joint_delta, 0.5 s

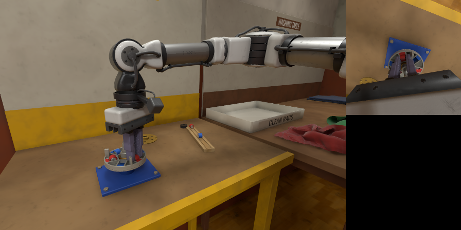R joints -5 99 -93 103 -83 85 57, 519 417 66, 0 0 -100, -77 64 -1, 16. Torso joints 585. Base. Camera 138 385 265, 95 -16 -26, -17 -99 0

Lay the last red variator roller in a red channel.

R520521529496527523464500 B500500500
